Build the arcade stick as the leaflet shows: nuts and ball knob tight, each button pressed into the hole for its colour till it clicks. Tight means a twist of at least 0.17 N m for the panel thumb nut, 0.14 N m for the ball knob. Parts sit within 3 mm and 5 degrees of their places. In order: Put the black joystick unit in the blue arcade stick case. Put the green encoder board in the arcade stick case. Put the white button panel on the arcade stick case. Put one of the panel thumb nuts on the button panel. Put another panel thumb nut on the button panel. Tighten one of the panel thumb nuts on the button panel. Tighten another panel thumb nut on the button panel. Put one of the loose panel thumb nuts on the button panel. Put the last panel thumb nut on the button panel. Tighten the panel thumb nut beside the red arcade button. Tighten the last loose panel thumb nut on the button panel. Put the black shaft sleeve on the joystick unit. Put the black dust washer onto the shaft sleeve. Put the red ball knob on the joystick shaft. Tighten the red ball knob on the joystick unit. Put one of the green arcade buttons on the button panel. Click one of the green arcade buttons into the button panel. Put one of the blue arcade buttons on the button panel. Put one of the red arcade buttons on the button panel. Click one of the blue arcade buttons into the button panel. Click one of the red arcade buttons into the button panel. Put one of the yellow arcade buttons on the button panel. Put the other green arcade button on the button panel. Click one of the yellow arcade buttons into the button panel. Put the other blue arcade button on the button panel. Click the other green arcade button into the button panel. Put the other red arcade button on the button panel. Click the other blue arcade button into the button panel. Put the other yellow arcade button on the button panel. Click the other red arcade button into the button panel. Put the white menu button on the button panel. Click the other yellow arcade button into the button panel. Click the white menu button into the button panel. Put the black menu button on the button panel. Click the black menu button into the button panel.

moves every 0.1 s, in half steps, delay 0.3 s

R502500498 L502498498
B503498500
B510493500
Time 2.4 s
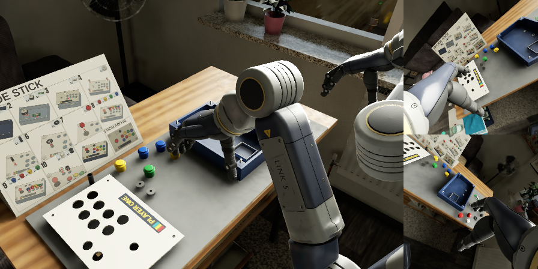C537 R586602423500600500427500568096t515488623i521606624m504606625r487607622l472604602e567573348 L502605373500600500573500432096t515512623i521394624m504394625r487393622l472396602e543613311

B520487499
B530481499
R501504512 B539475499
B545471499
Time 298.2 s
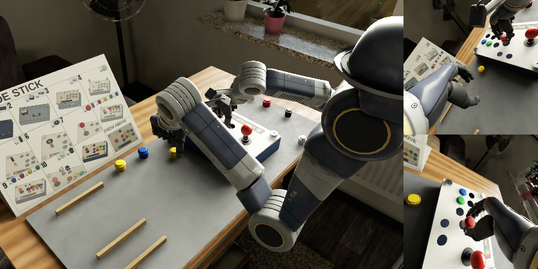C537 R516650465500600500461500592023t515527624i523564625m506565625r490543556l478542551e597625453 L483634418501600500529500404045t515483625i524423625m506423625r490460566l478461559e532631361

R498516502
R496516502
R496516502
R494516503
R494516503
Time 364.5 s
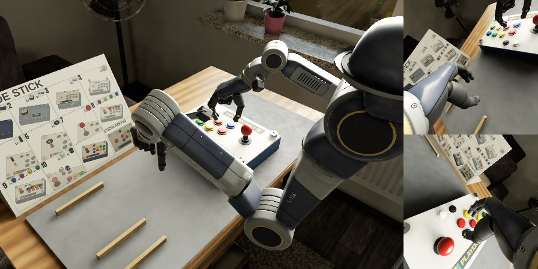C537 R521643466499600500403499525044t515517624i523577625m507576625r490540566l479539559e608630447 L474634407500600500529500404045t515484624i524423625m506423625r490460565l478461559e529631362

R568486562
R570488562500500498500
R570488562
R568490562
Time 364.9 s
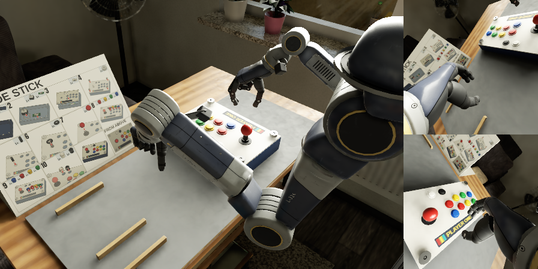C537 R535639477500600500403500526045t515517624i523577625m507576625r490540566l479539559e614631446 L473635407500600500529500404045t515484624i524423625m506423625r490460565l478461559e529631362

R570492564
R568496562
R557502554
R543508541
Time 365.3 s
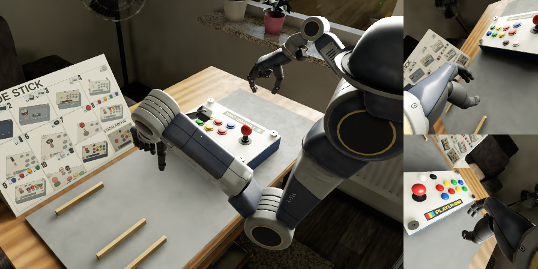C537 R553635492500600500403500526045t515517624i523577625m507576625r490540566l479539559e616631448 L473635407500600500529500404045t515484624i524423625m506423625r490460565l478461559e529631362

R521508524
R503504510
hold
hold
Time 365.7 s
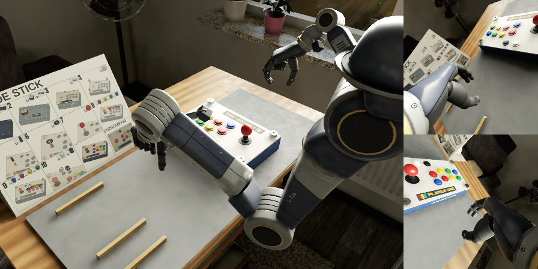C537 R566635503500600500403500526045t515517624i523577625m507576625r490540566l479539559e618630451 L474634407500600500529500404045t515484624i524423625m506423625r490460565l478461559e529631362

hold
hold
hold
hold
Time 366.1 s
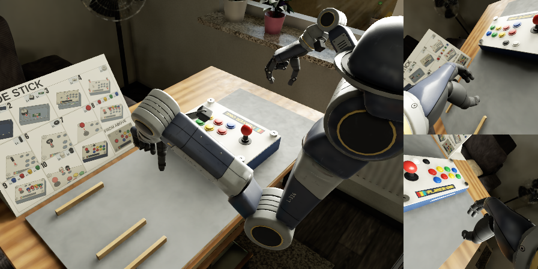C537 R567635504500600500403500526045t515517624i523577625m507576625r490540566l479539559e618630451 L473635407500600500529500404045t515484624i524423625m506423625r490460565l478461559e529631362

hold
hold
hold
hold
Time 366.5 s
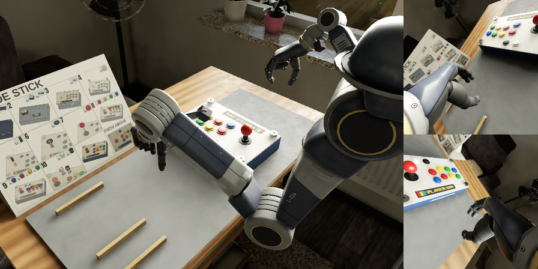C537 R567635504500600500403500526045t515517624i523577625m507576625r490540566l479539559e618630451 L474634407500600500529500404045t515484624i524423625m506423625r490460565l478461559e529631362

hold
hold
hold
hold
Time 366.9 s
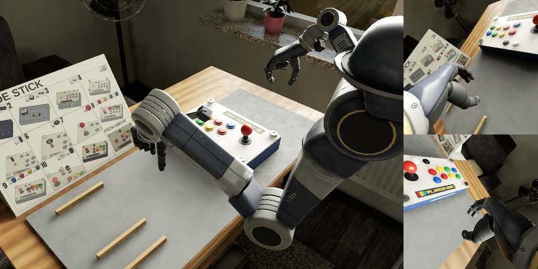C537 R567635504500600500403500526045t515517624i523577625m507576625r490540566l479539559e618630451 L474635407500600500529500404045t515484624i524423625m506423625r490460565l478461559e529631362

done
